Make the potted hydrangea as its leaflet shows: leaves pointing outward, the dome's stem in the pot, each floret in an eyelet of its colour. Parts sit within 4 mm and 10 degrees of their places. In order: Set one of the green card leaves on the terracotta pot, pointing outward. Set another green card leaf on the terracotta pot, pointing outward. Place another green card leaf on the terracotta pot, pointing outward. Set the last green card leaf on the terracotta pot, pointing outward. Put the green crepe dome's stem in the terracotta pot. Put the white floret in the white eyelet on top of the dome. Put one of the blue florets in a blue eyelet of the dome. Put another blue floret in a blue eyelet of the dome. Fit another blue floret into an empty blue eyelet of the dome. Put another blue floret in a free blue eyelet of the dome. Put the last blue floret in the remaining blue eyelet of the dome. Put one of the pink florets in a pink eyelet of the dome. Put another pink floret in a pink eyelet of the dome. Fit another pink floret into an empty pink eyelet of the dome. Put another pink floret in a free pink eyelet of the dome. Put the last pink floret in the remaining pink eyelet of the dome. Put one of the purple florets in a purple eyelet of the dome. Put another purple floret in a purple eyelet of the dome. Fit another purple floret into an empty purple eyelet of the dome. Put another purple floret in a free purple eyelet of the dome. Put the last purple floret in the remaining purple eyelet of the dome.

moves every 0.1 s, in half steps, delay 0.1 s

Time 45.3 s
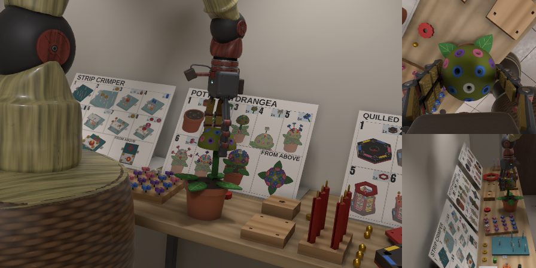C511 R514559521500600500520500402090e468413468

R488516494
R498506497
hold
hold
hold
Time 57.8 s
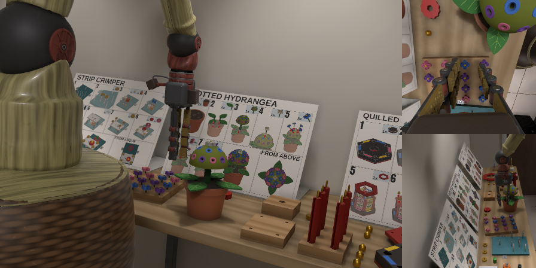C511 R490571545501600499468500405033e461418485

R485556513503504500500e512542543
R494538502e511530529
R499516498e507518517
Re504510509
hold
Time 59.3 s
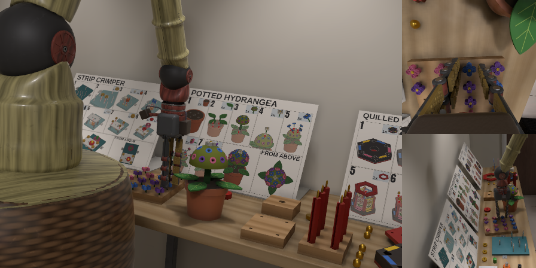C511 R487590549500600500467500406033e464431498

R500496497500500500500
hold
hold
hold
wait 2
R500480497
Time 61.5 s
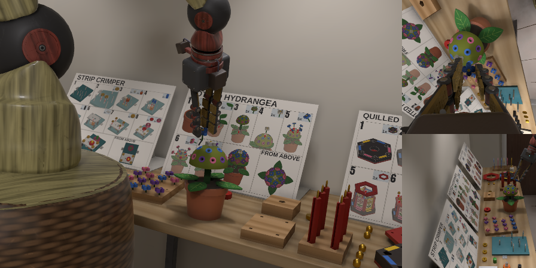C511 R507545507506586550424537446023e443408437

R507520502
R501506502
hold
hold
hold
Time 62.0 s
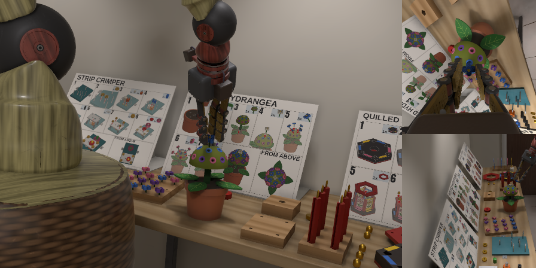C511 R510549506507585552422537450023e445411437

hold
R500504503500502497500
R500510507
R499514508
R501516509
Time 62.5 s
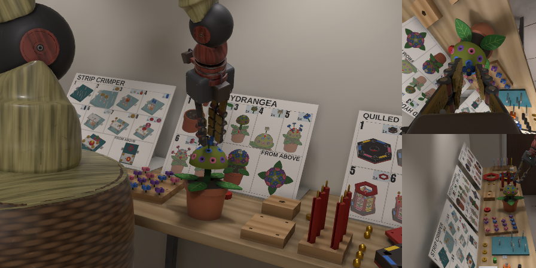C511 R510550507508585552422538451023e446411438

R501518512
R500514510
R501508504
hold
hold
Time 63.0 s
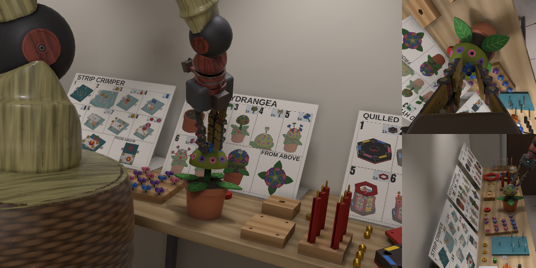C511 R510555510508585552422538451023e449414440

hold
hold
R499496498500500500506
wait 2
R499498496
hold
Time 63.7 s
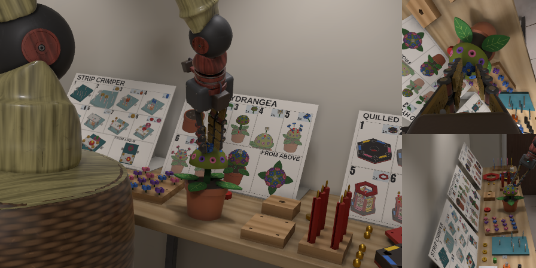C511 R510554510508585552422538451023e449414440

hold
R499494496500500500504
R497480490499498498500
R489468485493494498500
R463468500486486498500
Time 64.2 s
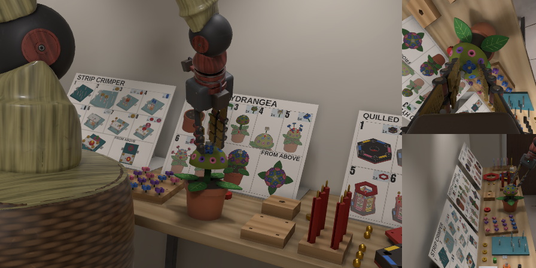C511 R510553509508585552422538450033e448413439

R435484523479478498500
R422512550473474497500
R421536565472472498500
R425552570472472498500
R431560568473472497500
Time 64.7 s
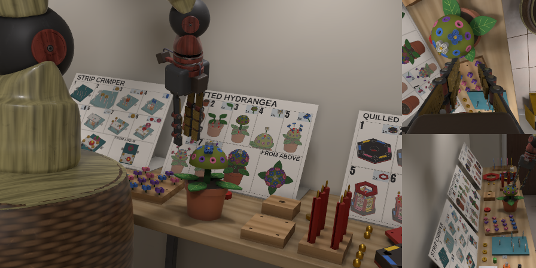C511 R494553518503594535435528430033e449405448

R433566564473472497500
R438570560474472499500
R449574552476472498500
R459576542479476498500
R473564524484482499500
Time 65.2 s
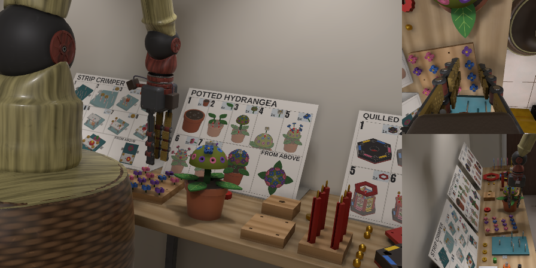C511 R477572536500600509456509410033e456413480

R487544509490488500500
R497520500496492501500
hold
hold
hold
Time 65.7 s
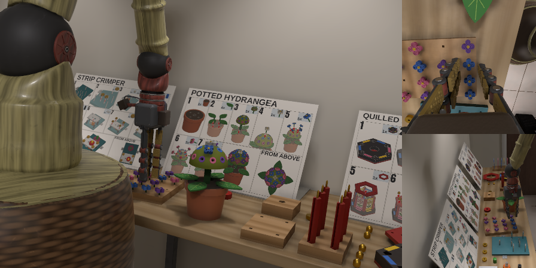C511 R474583539500600500466500406033e457421493

R499512498
R500526500
R499530498
R499522498
R499512496
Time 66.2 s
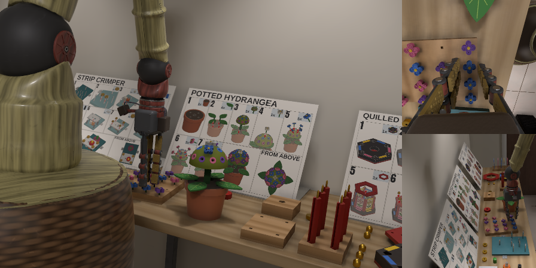C511 R474588540500600500466500406033e458425496

hold
hold
R499496498500498500488
hold
R500496497500500500500
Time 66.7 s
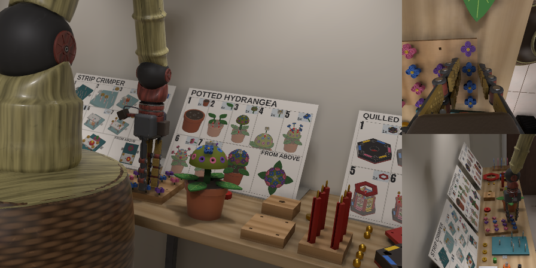C511 R473590540500600500467500406033e458426498

hold
hold
hold
hold
hold
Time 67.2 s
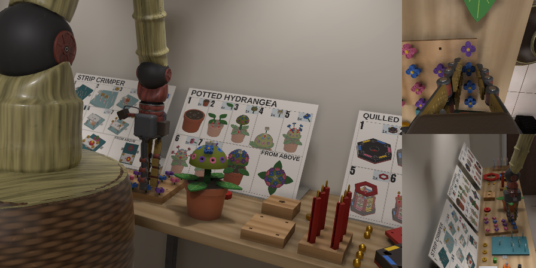C511 R474590540500600500467500406023e458426497

hold
hold
R499480498
R500462497
R504446495502500503500
R510434493506498508500
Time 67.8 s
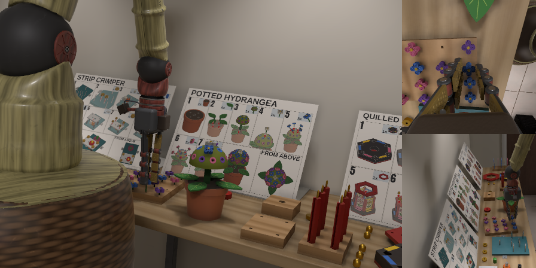C511 R474585540500600500467500406023e457423495

R523416488508496514500
R541406478510494517500
R556406469513494521500
R567412463511494522500
R575422460510494520500
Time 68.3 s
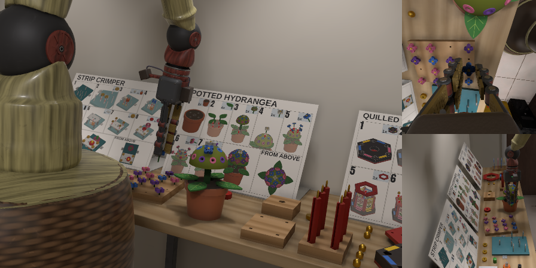C511 R484562534485598509470505405023e460411476

R581428458510494520500
R586436455510492520500
R591444451510492520500
R597454449511494519500
R598464448511494519500
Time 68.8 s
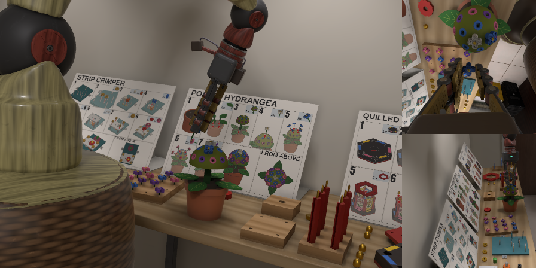C511 R506545523466593518475509404023e470408463

R589488449509494518500
R575512457507494517500
R539528476505496511500
R505532494504498505500
R490520500
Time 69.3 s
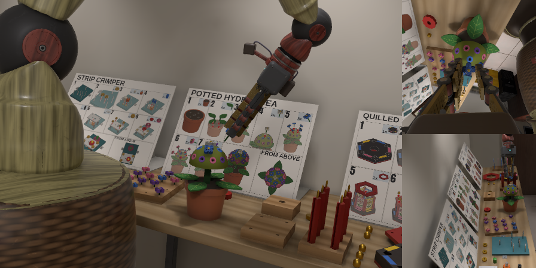C511 R525547514452585523478514403023e489417461

hold
hold
hold
R497504500
R493510500502502499500
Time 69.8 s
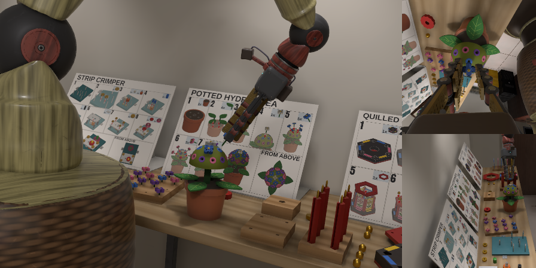C511 R524548514453585523478514403023e490417461

R488514501
R488512501
R490514503
R490516503
R490514503
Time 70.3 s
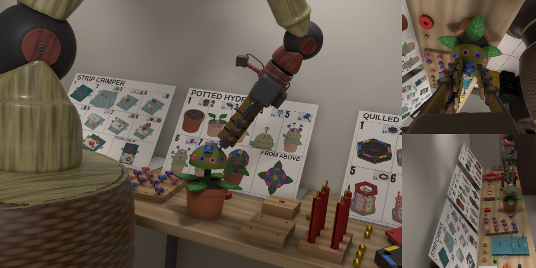C511 R521553515453585524477515404023e490418462

R490512503
R493506500
hold
R499498498
hold
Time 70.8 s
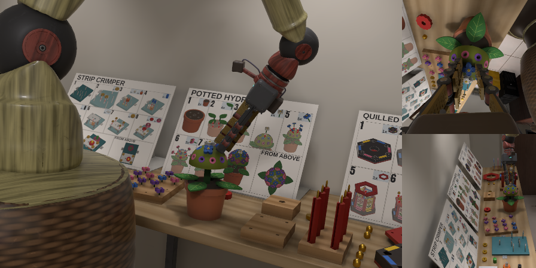C511 R520555516453585524477515404023e491419463

hold
hold
R496498498
hold
hold
